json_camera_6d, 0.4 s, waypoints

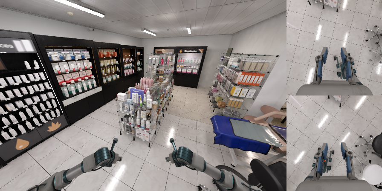R 189 439 665, -11 60 79, 97 -10 21, 40. L -182 436 666, 12 57 81, 97 10 -22, 40. Base. Head 0 25. Camera 1895, 0 -90 -43
{"right": {"position": [0.189, 0.439, 0.665], "rotation": [-0.204, -0.795, 0.571, 0.973, -0.101, 0.208], "gripper": 0.040}, "left": {"position": [-0.182, 0.436, 0.666], "rotation": [0.204, -0.813, 0.545, 0.971, 0.099, -0.215], "gripper": 0.040}, "base": [0.000, 0.000, 0.000], "head": [-0.001, 0.436]}

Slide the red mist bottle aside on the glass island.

{"right": {"position": [0.189, 0.439, 0.664], "rotation": [-0.204, -0.796, 0.570, 0.973, -0.100, 0.208], "gripper": 0.040}, "left": {"position": [-0.182, 0.436, 0.665], "rotation": [0.204, -0.814, 0.544, 0.971, 0.100, -0.215], "gripper": 0.040}, "base": [0.118, -0.001, -0.143], "head": [0.000, 0.438]}
